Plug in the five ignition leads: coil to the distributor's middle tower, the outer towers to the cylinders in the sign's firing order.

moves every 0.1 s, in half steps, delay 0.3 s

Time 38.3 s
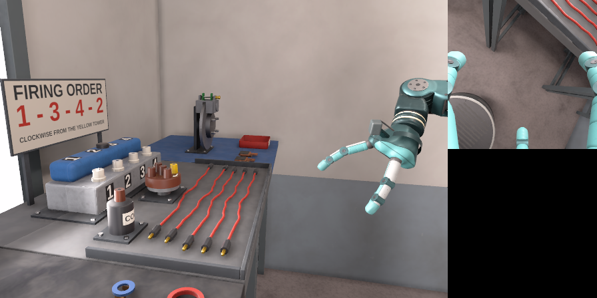C513 R570556408444583504505498600148t500416653i573542653m427542653e659500388

hold
R502496502498504500500t500506500i495497500m505497500
R505490506492512499500t500512500i490494500m510494500
R511482509486520497500t500511500i490494500m510494500
R517474511482526496500t500509500i491495500m509495500
R519472510478528496500t500506500i491495500m509495500
R521470508476530498500t500505500i491495500m509495500
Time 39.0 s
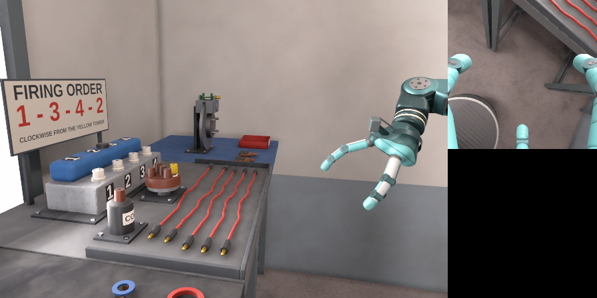C513 R571554409445583504513503599130t500427653i563537653m437537653e659500387

R519468508476530498500t500505500i491495500m509495500
R520466506476528498500t500507500i491495500m509495500
R520466504474526498500t500508500i490494500m510494500
R520464502474526498500t500508500i490494500m510494500
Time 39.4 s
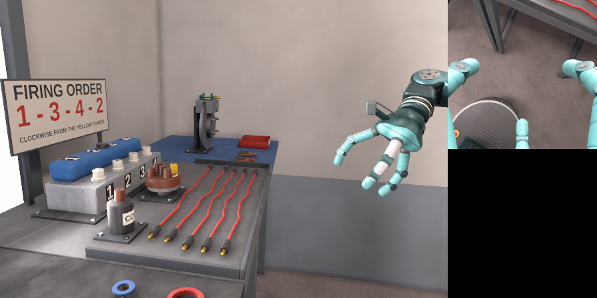C513 R576548411448585502534519592109t500434653i553531653m447531653e662500384

R520462500474526498500t500508500i490494500m510494500
R520460496474526500500t500508500i490494500m510494500
R521458494472526500500t500508500i489494500m511494500
R519456492470524499500t500509500i489494500m511494500
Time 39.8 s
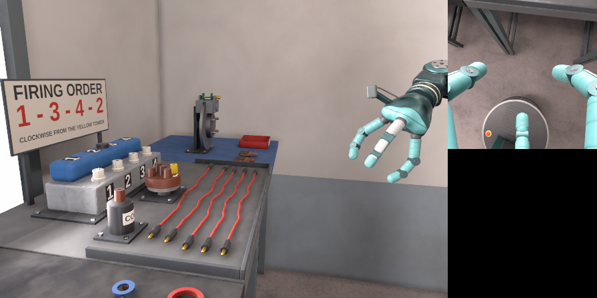C513 R580540411449586495551534579084t500444653i541524653m459524653e664499380

R519454490470522501500t500512500i489493500m511493500
R519454488470522501500t500512500i489494500m511494500
R517458489474518502500t500513499i495497499m505497499
R513468491480514500500t500513499i495497499m505497499
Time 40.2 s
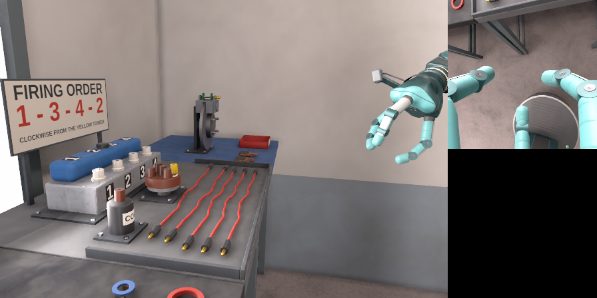C513 R584530409447584486563550560057t500456653i529517653m471516653e666498376

R506480495488508501500t500510500i499499500m501499500
Rt500509497i484491494m516491494
Rt500501500i499499500m501499500
Rt500504499i496498498m504498498
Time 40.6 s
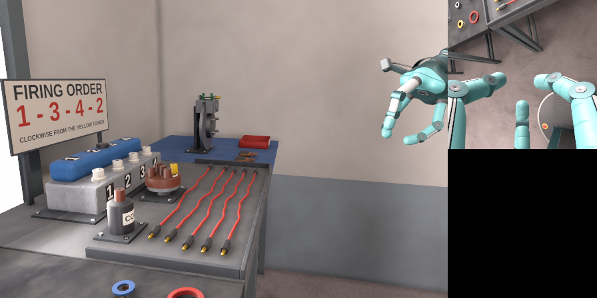C513 R587523407445581479568558544036t500472652i522513652m478513652e667498373

R500500500t500516494i485491491m515491491
Rt500500501i503502501m497502501 B504500498
Rt500496503i508505504m492505504 B513500491
Rt500492504 B526500482
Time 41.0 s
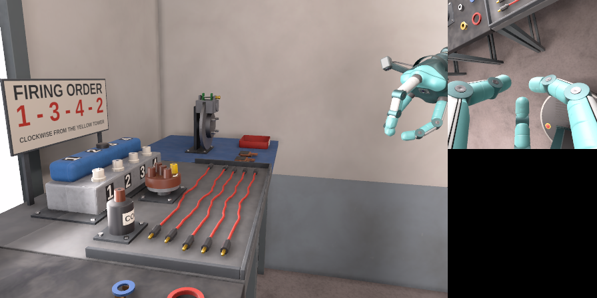C513 R587523407445581479568558544016t500480650i512507649m488507649e667498373

B538499473
R491504507 B549498466
B557498461
B563498459
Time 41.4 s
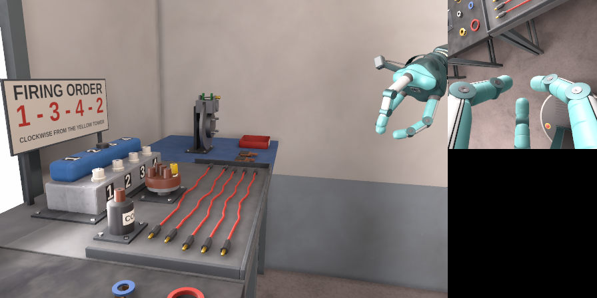C513 R581523414443580482570558541030t500476653i520511652m480511652e658498377

B566497456
B565497455
B561497459
B556498464
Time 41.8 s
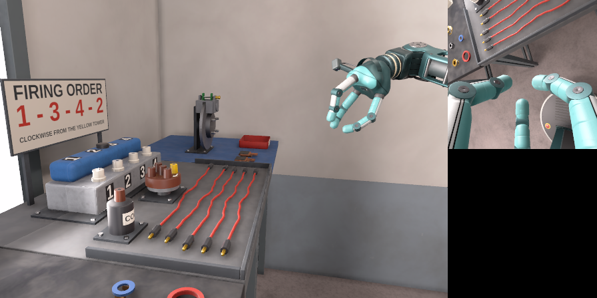C513 R562523438442581489575558532031t500476653i520512653m480512653e635498391

B548498469
B537499475
B524499484
R504498494 B512500493
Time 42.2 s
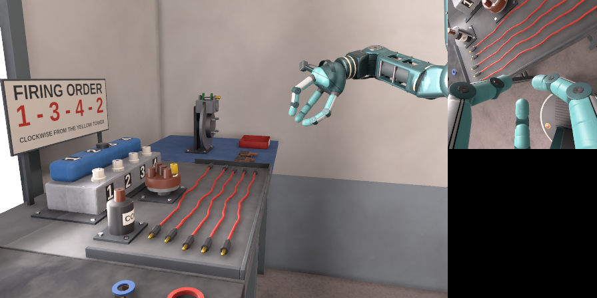C513 R547523462441581495578558523031t500476653i520512653m480512653e615498407

B507500504
B513500517
B525500532
B537501547
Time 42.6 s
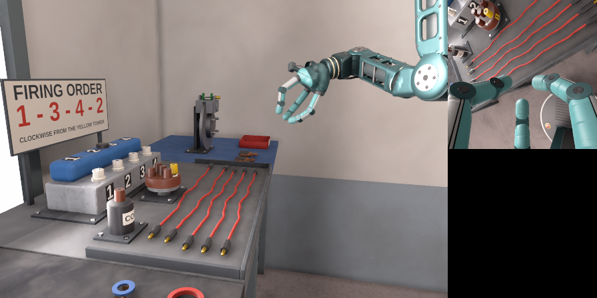C513 R543523469441581497579558521031t500476653i520512653m480512653e609498412

R487504509 B547502560
B555503569
B560504574
R501500494 B562504578
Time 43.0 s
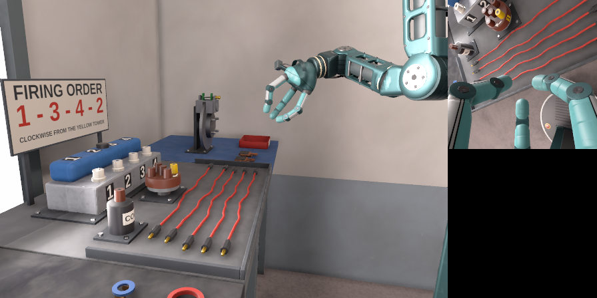C513 R527523468442581490575558531031t500476653i520512653m480512653e599498419

R501500494 B561504577
B558504574
B554504568
B547503558
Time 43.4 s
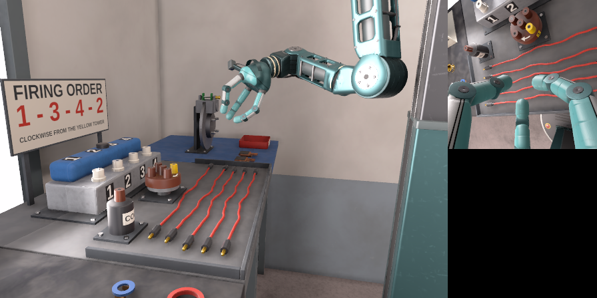C513 R498523462445581477567558546031t500476653i520512653m480512653e579498430

B537502545
B526502531
R508496499 B514501517
hold
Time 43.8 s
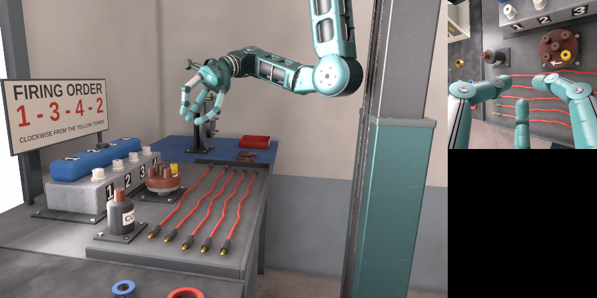C513 R475524452451581468558558557031t500476653i520512653m480512653e561498435

hold
hold
R500500502
hold
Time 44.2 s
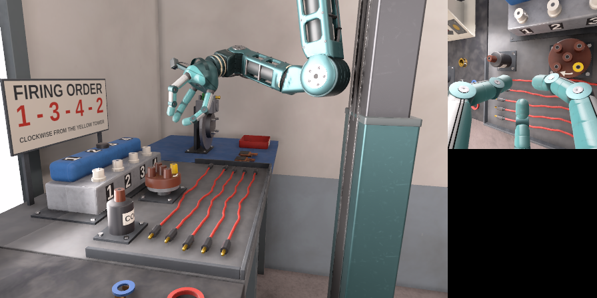C513 R472523450451581467556558559031t500476653i520512653m480512653e558498436

hold
hold
hold
hold
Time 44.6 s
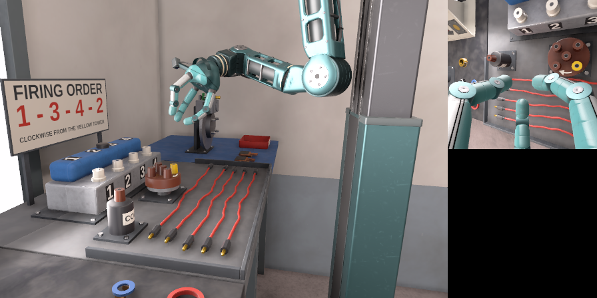C513 R472523450451581467556558559031t500476653i520512653m480512653e558498436

R494504496496492496500 B500500500
R487508491495482492500
R485512493493472487500
R487516489491464485500
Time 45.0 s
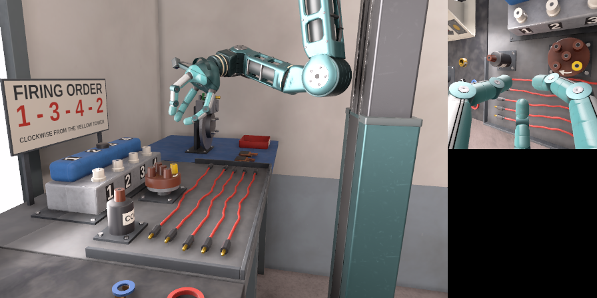C513 R472523450453581465556558559031t500476653i520512653m480512653e557498437

R497534464491460491500
R506556432494462499500
R505578416496468504500
R497590413496472504500
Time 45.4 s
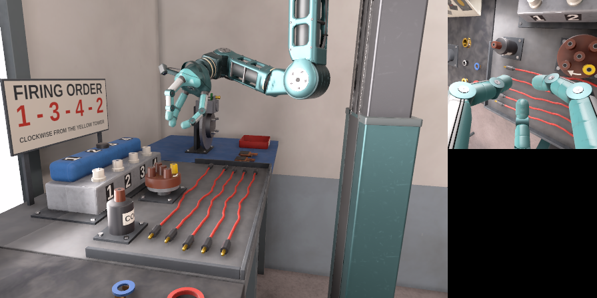C513 R470528446470582451545557568031t500476653i520512653m480512653e548500446

R485596420494470503500
R476598428492466501500
R479590440494474501500
R490578453498484504500
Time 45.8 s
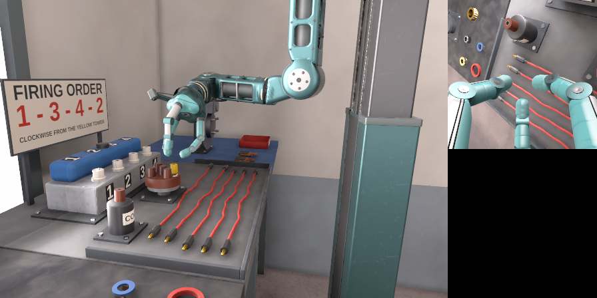C513 R470546428481579442527561575031t500476653i520512653m480512653e546500449

R501560468500492504500
R504540480
R501520490
hold
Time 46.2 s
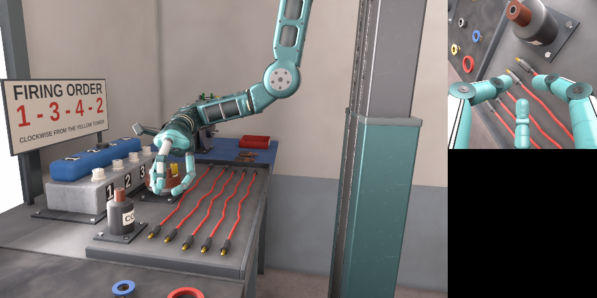C513 R468562417488577438515563576031t500476653i520512653m480512653e535500452

R498500502
hold
R500502498
R495512488502494500500
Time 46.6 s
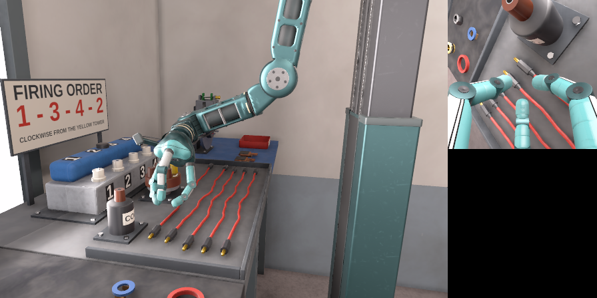C513 R468565416488577438515563576031t500476653i520512653m480512653e534500452

R490522477502486500500
R484526473500482500500
R484528473500484500500
R490532473500490500500
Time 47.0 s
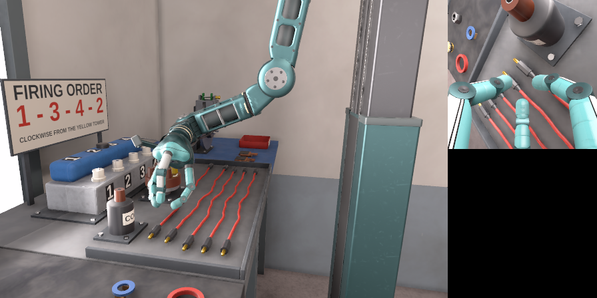C513 R467567413491578438511563577031t500476653i520512653m480512653e529499452

R498534474
R502528480
R501518488t500503500i497498500m503498500
R499510494t500505500i495497500m505497500
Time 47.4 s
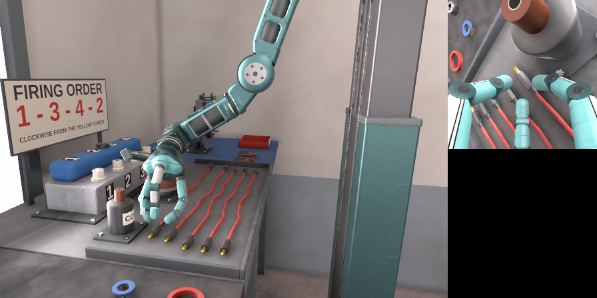C513 R465574408496578437505563578031t500476653i520512653m480512653e517496452

R498506498t500505500
R500504500t500505500i495497500m505497500
R500504500i498499500m502499500
R500506500t500504499i495497498m505497498
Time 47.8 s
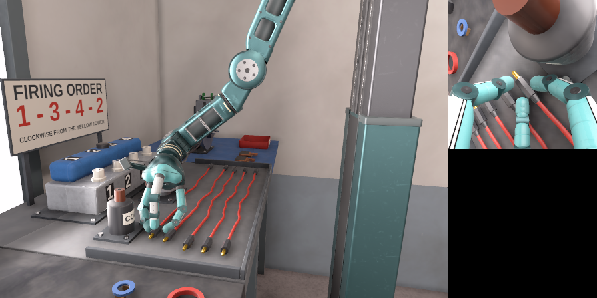C513 R465577406496578437505563578022t500481653i516509653m484509652e513495452

Rt500507497i490494495m510494495
R500506500t500509495i487492493m513492493
R500506500
Rt500504498
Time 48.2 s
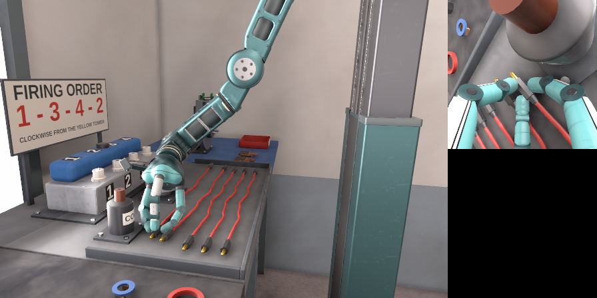C513 R465577406496578437505563577014t500486651i514508652m486508652e512494452

hold
R500500498
R500490498
R500474500
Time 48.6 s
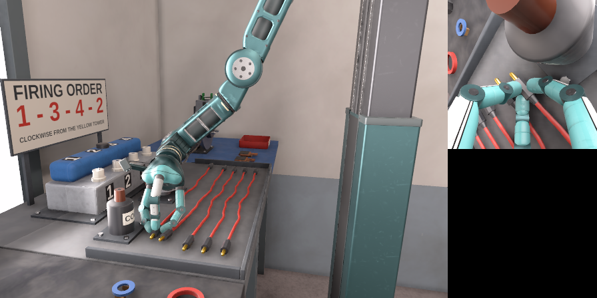C513 R465577406496577437505563577011t500490649i513508652m486508652e512494452

R500462500
R502472500
hold
hold
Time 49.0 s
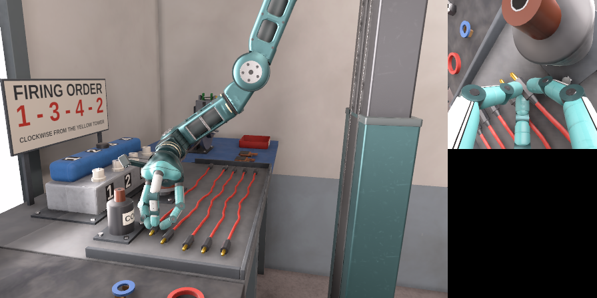C513 R465573406496578437505563578010t500491649i514508652m486508652e519497452

R498500500
hold
hold
R512484503508500501500
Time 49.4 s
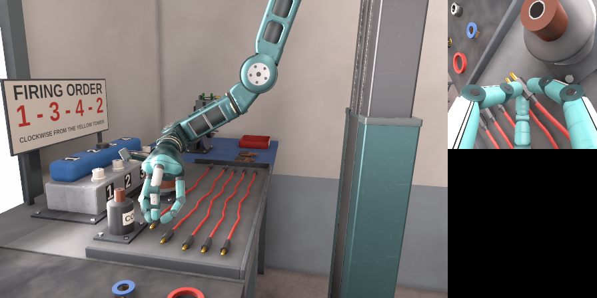C513 R465571406496578437505563578010t500491649i514508652m486508652e520497451

R521468508516500501500
R531462509526500502500
R531464511532500505500
R525462510536498505500
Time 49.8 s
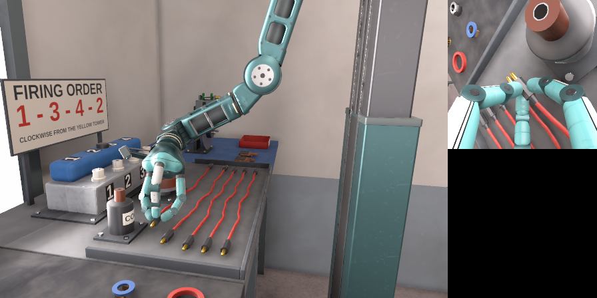C513 R467568407495581442505558581010t500491649i514508652m486508652e528499451

R513460507536496505500
R500458504536492503500
R490458499536490503500
R482460494536488501500
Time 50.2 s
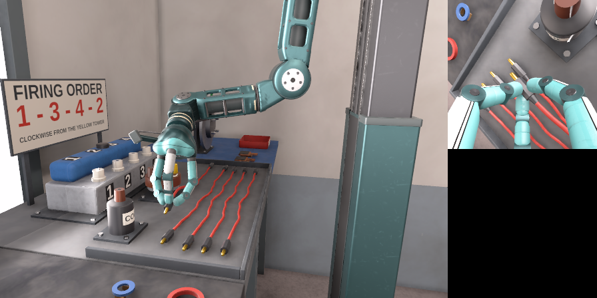C513 R472561409493593464502537593010t500491649i514508652m486508652e541500449

R479462490534486499500
R473462488534486499500
R471464486534488501500
R471468484534488501500
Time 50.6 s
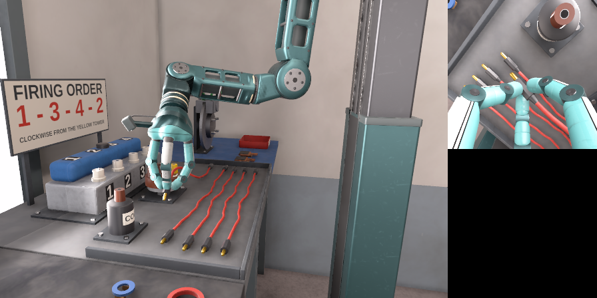C513 R469552409494599488493511599010t500491649i514508652m486508652e536500448

R471470484536488501500
R471472484536488503500
R473476484536490505500
R475482486536490505500
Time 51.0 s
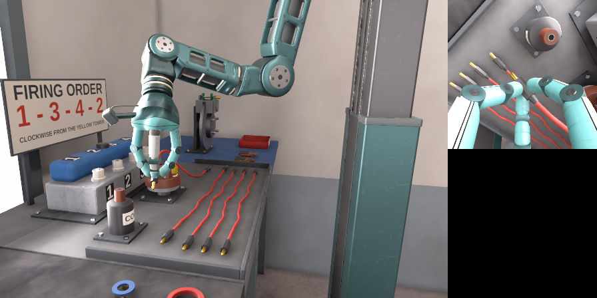C513 R463545407493599513485486598010t500491649i514508652m486508652e524498442

R475488490536492505500
R475492492536492507500
R475496492536490507500
R477500492536490505500
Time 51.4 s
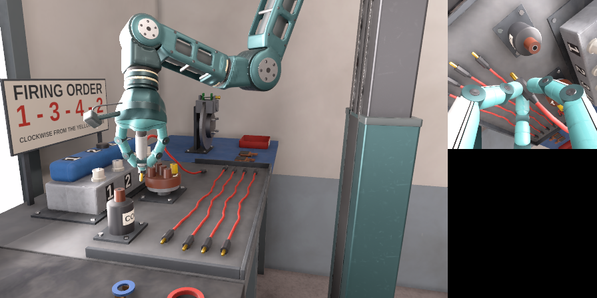C513 R458541405488592538479460589010t500491649i514508652m486508652e516494433

R477502492534490505500
R475504492534490503500
R474506494534490501500
R480512498524492500500
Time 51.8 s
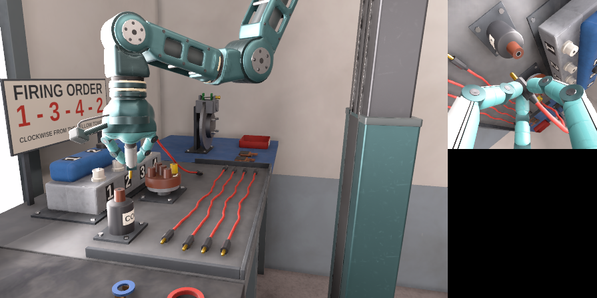C513 R452541404481578559476438574010t500491649i514508652m486508652e511489424

R490518505514494501500
R496514506
hold
hold
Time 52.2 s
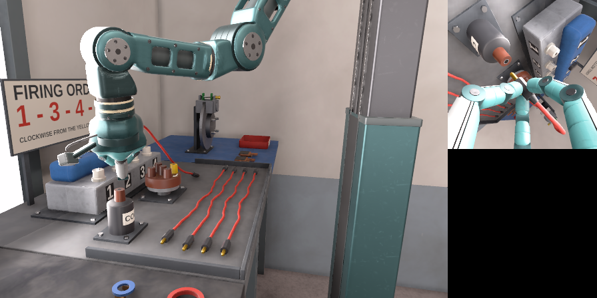C513 R448543404477566572472425560010t500491649i514508652m486508652e506484417

hold
hold
hold
R498510502
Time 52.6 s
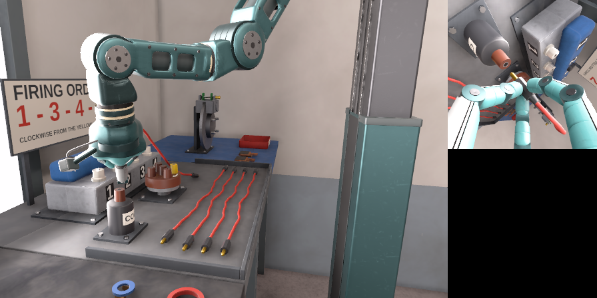C513 R448543404476565572472425560010t500491649i514508652m486508652e506484416

R498520506
R498520504
R500516502
R500512498
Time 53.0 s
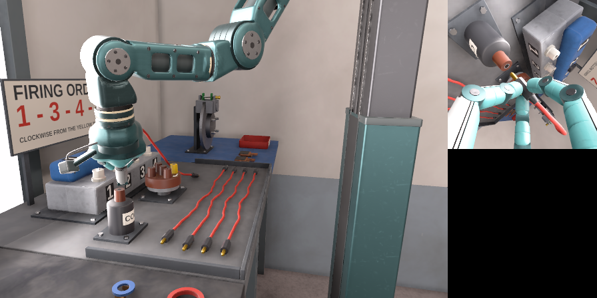C513 R447546404476565572472425560010t500491649i514508652m486508652e505484416

R500512500
R500508500
R500506500498500498500
R500502502488500495500
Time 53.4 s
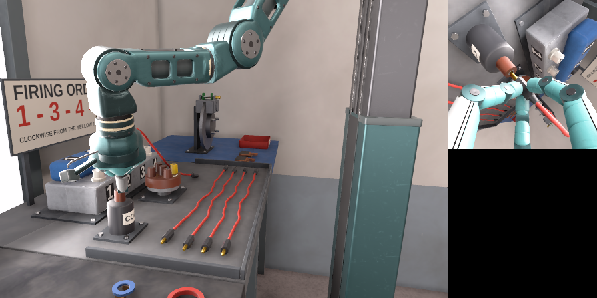C513 R447548404476565572472425560010t500491649i514508652m486508652e505483416

R500500504475500492500
R500498504469500489500
R500498504467500489500
R500498502467500489500
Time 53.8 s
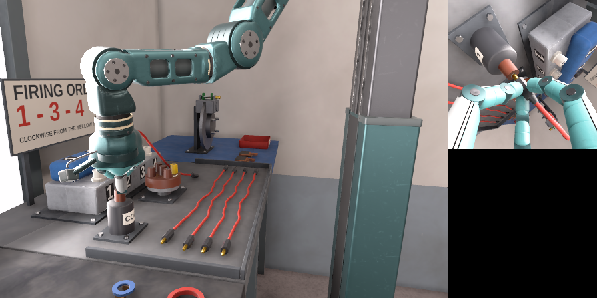C513 R447549404478572566470431566010t500492648i514508652m486508652e505485419

R500498502469500489500
R500498502469500489500
R500498504471500490500
R500500504481500492500
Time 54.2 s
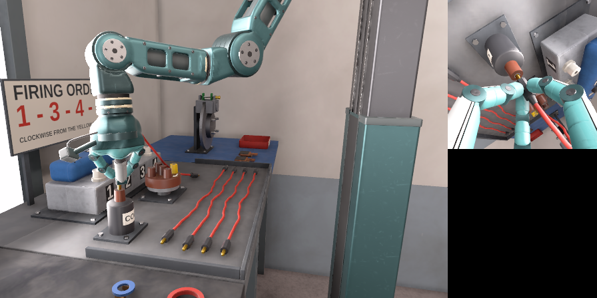C513 R447548405484587547466450580009t500493648i513508652m486508652e506488426

hold
hold
hold
R500502498t500502499i485491492m515492492
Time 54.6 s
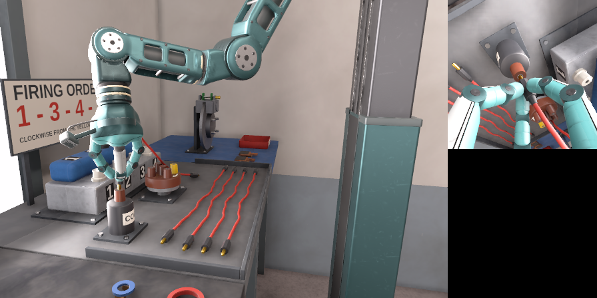C513 R447548405488593535464463586009t500493648i513508652m487508652e506489430

Rt500507496i479488487m521488487
R502502498t500508496i478487486m522488486
Rt500505497
hold
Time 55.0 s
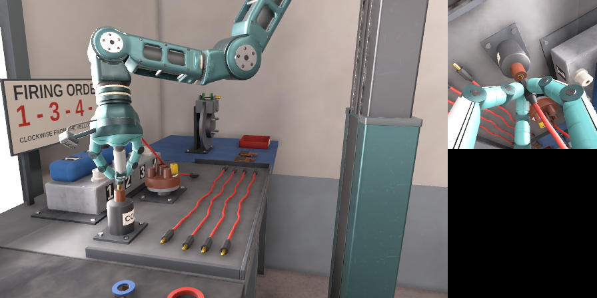C513 R447548405488593535463463586007t500495647i513508652m487507652e506489430

hold
R500504500
R500508500i478487485
R500514500m522488486
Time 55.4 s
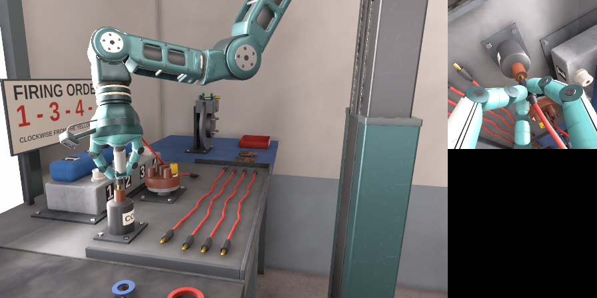C513 R447548404488593535463463586004t500498645i513507652m487507651e506489430

R502518500
R502518500t500501500i478488486
R500512500i478488486
Ri478488486m522488486
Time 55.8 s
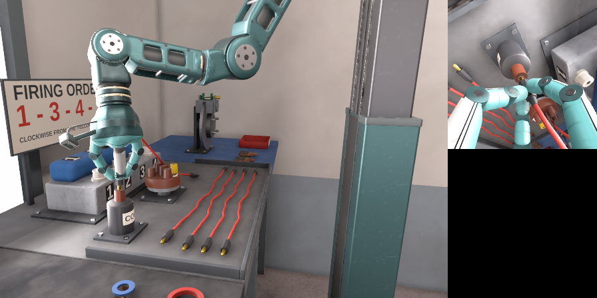C513 R447549404488593535464463586004t500498645i513507651m488507651e506489430

R502510500498500498500i478488486m522488486
Ri478488486m522488486
Ri478488486m522488486
R500508502t500506496i472485480m528485480
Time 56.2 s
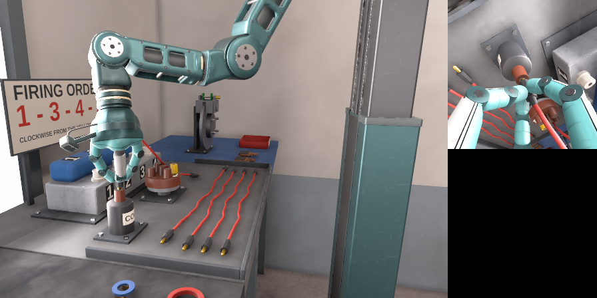C513 R447550404488593535464463586004t500498645i513507651m488507651e506489430

R502504500t500516487i461478463m539478463
R502500500t500513490i468482474m532482474
R502498500t500503498i489494494m510494494
R502496500t500497501i501500500m499501500
R502496500t500496502i501501500m498501500
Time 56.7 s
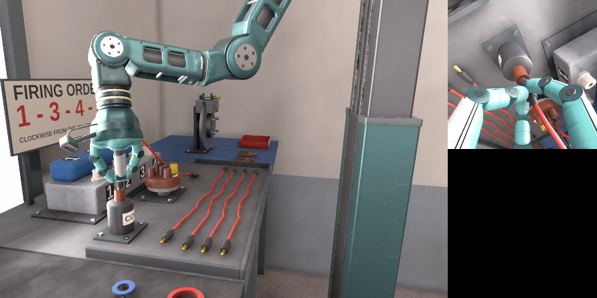C513 R447550404488593535464464586003t500501644i513507651m488507651e506489430

R502492504498502500500t500496502i501501500m498501500
R495480514490508501500t500496501i501501499m498501500
R492474521484514501500t500490507i501500500m498501501
R494482518488512501500t500498503i487492494m512493494
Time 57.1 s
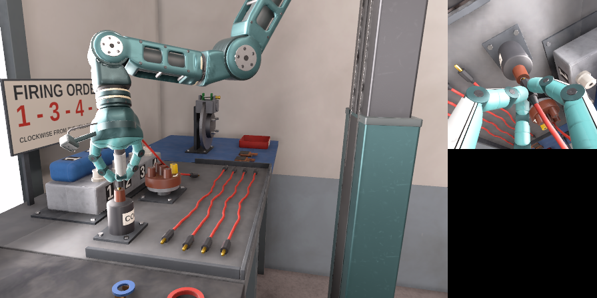C513 R447549404489593534463464586007t500498645i515509652m486508652e506489430

R497496508i488493495m512493495
Rt500505498i489494495m510494495
R500506500t500506497i490495495m508495496
Rt500506497i489494494m509495495
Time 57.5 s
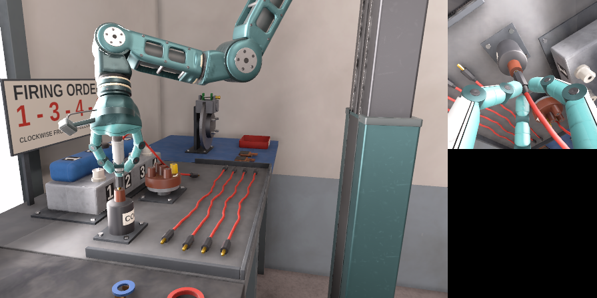C513 R446545407490596527470471591006t500491650i511506650m490506650e507490434

R500508500t500507497i488493494m510494494
Ri487493493m511493494
R500512502t500508496i486492492m512493493
R500518500t500509495i485491491m514492492
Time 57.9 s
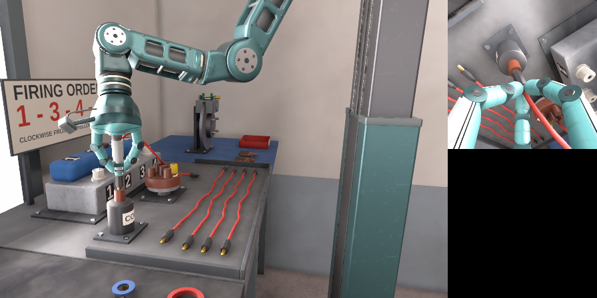C513 R446545407490596527470471591004t500492650i510506650m491505650e507490434

R502526498t500510495i484491490m515492491
R502532500t500510494i483490489m516491490
R502536502t500511494
R502540504i481489488m517490489
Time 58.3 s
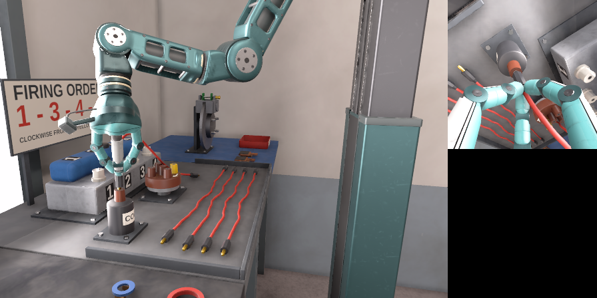C513 R446546406490596527471471591003t500493649i510506650m491505650e507490433

R500538504t500512494i480489487m518489488
R499540506t500512493i479488486m519489487
R499542506i478488485m520488486
R499544506t500513492i477487484m521488485
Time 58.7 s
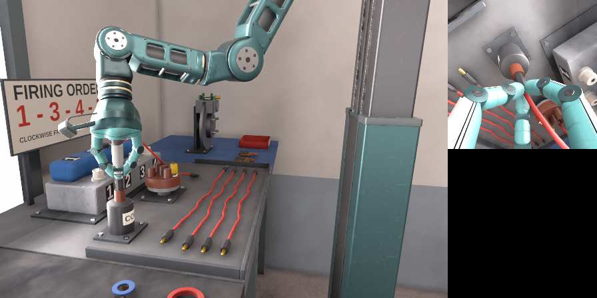C513 R446547406489596527471471591003t500494649i510506650m491505649e506490433

Rt500514492m522487485
R490504499500500498500i475486482m524486483
Rt500514492m525486482
Rt500515491i474485480m525485481
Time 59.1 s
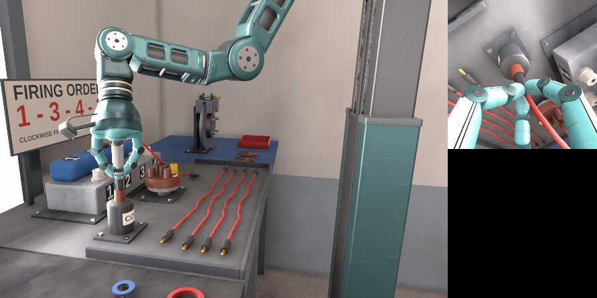C513 R447548405489596527471471591003t500495647i511506650m490506650e506490433

Rt500515490i473484479m526485479
Rt500516489i472484478m527484478
Rt500513492i476486482m524486482
Rt500508496i482490489m517490489
